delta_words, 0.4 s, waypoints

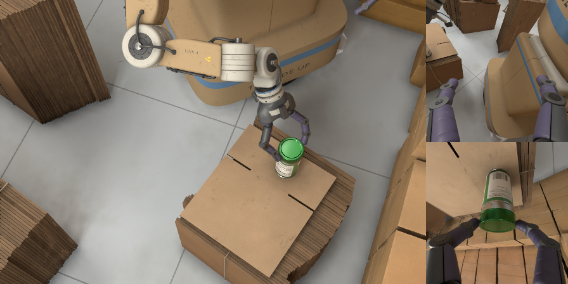R 150 1244 547, 33 80 -50, 84 0 55, 58, tips 0 -37 145, 0 38 146. L 295 1089 903, -83 55 -8, -29 -32 90, 126, tips 0 75 146, 0 -74 147. Camera 1619, -2 91 41, 100 2 0

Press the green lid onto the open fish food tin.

R down 5 tipaway 0 close 15t500534489i500452481 L right 0
